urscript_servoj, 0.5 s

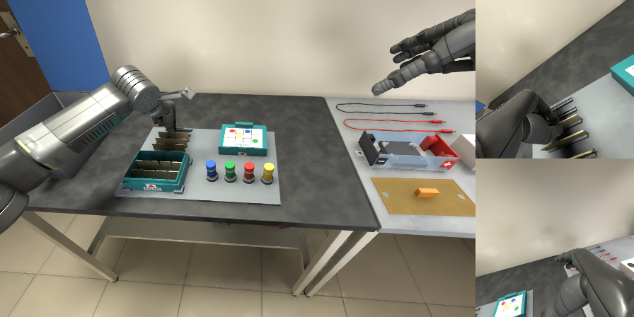R joints 114 68 -60 127 -111 82 -72, 498 -227 312, 50 55 -67, 81 -58 13, 96, tips 15 -12 123, 21 106 124, 4 106 125, -13 107 122, -28 104 102. L joints 90 34 -69 78 51 -75 45, 689 200 39, 0 0 -100, -100 -6 0, 0, tips 15 -39 125, 16 -53 126, 6 -44 74, -10 -40 66, -21 -39 60. Torso joints 159. Camera 183 0 438, 70 0 -71, 0 -100 0
servoj([1.9874, 1.1841, -1.0423, 2.2246, -1.9395, 1.4384, -1.2636]) # right
rq_move(0) # right
set_thumb([0.015, -0.012, 0.123]) # right
set_index([0.021, 0.106, 0.124]) # right
set_middle([0.004, 0.106, 0.125]) # right
set_ring([-0.013, 0.107, 0.122]) # right
set_little([-0.028, 0.104, 0.102]) # right
servoj([1.5684, 0.5918, -1.2015, 1.3640, 0.8984, -1.3138, 0.7909]) # left
rq_move(255) # left
set_thumb([0.015, -0.039, 0.125]) # left
set_index([0.016, -0.053, 0.126]) # left
set_middle([0.006, -0.044, 0.074]) # left
set_ring([-0.010, -0.040, 0.066]) # left
set_little([-0.021, -0.039, 0.060]) # left
set_torso([0.159])

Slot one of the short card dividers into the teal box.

servoj([1.5862, 0.5906, -1.1926, 1.3625, 0.9097, -1.3340, 0.7814]) # left
set_thumb([0.017, -0.048, 0.122]) # left
set_index([0.017, -0.046, 0.123]) # left
set_middle([0.006, -0.044, 0.069]) # left
set_ring([-0.010, -0.040, 0.061]) # left
set_little([-0.020, -0.040, 0.055]) # left
